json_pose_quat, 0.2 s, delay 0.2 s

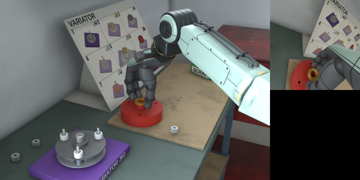R 606 -256 869, 0 0 -100, 86 -50 0, 44, tips 20 24 148, 30 88 150, 8 87 150, -13 48 80. Camera 238 451 1278, 44 -79 -43, -88 -48 0
{"arm": {"position": [0.606, -0.256, 0.869], "rotation": [0.000, -0.867, -0.498, 0.001], "gripper": 0.044, "thumb": [0.020, 0.024, 0.148], "index": [0.030, 0.088, 0.150], "middle": [0.008, 0.087, 0.150], "ring": [-0.013, 0.048, 0.080]}}

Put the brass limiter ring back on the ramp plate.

{"arm": {"position": [0.605, -0.255, 0.867], "gripper": 0.040, "thumb": [0.020, 0.028, 0.149], "index": [0.030, 0.084, 0.150], "middle": [0.008, 0.083, 0.150]}}
